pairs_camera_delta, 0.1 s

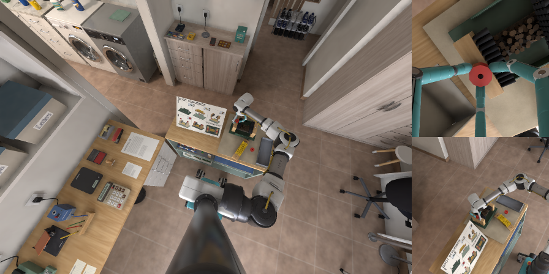R 269 -142 1186, 1 36 93, 17 92 -35, 29, tips 0 -21 198, 18 11 199, -18 11 199. Base. Camera 1186, 0 -36 -93

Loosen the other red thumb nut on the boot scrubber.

position x=+0 y=+0 z=-1 rotation rx=+0.1 ry=-0.5 rz=-1.3 grip=-15 thumb thumb_x=+0 thumb_y=+19 thumb_z=-6 index index_x=-26 index_y=-17 index_z=-11 middle middle_x=+27 middle_y=-14 middle_z=-11 | base forward=+0 left=+0 turn_left=+0.0
